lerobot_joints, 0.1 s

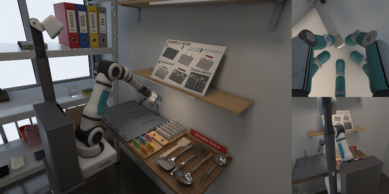R joints -17 21 106 -68 14 79, 742 151 144, 76 0 -65, 65 0 76, 39, tips 0 -28 147, 26 -9 146, 16 22 146, -16 22 146, -26 -9 146. Torso joints 609. Base. Camera -200 -707 748, 62 67 -41, 75 -66 6
{"j1.pos": -17.0, "j2.pos": 20.9, "j3.pos": 105.6, "j4.pos": -68.5, "j5.pos": 13.7, "j6.pos": 79.0, "grip.pos": 25, "thumb_x.pos": 0.0, "thumb_y.pos": -27.7, "thumb_z.pos": 146.8, "index_x.pos": 26.2, "index_y.pos": -8.7, "index_z.pos": 146.4, "middle_x.pos": 16.2, "middle_y.pos": 22.1, "middle_z.pos": 146.5, "ring_x.pos": -16.3, "ring_y.pos": 22.2, "ring_z.pos": 146.3, "little_x.pos": -26.3, "little_y.pos": -8.6, "little_z.pos": 146.5, "t1.pos": 608.6, "forward.pos": 0.0, "left.pos": 0.0, "turn_left.pos": 0.0}

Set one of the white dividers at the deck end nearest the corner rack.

{"j1.pos": -18.0, "j2.pos": 14.7, "j3.pos": 111.1, "j4.pos": -56.0, "j5.pos": 16.3, "j6.pos": 67.5, "grip.pos": 28, "thumb_x.pos": 0.0, "thumb_y.pos": -30.2, "thumb_z.pos": 146.8, "index_x.pos": 29.1, "index_y.pos": -9.5, "index_z.pos": 146.4, "middle_x.pos": 17.5, "middle_y.pos": 24.2, "middle_z.pos": 146.5, "ring_x.pos": -18.4, "ring_y.pos": 24.9, "ring_z.pos": 146.3, "little_x.pos": -29.2, "little_y.pos": -9.3, "little_z.pos": 146.5, "t1.pos": 608.6, "forward.pos": 0.0, "left.pos": -0.1, "turn_left.pos": 0.0}
